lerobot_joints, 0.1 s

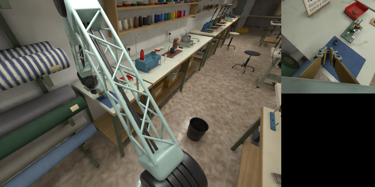R joints 14 46 111 -90 21 -51, 831 -317 912, 28 -43 -86, -84 -54 0, 11. Torso joints 165. Camera 33 142 1607, 48 -61 -62, -79 -62 0
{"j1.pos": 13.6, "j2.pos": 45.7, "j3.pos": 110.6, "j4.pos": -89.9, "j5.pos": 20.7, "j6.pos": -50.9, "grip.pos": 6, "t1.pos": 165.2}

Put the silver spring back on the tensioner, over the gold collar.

{"j1.pos": 13.8, "j2.pos": 43.7, "j3.pos": 110.6, "j4.pos": -84.6, "j5.pos": 20.8, "j6.pos": -56.8, "grip.pos": 5, "t1.pos": 165.3}
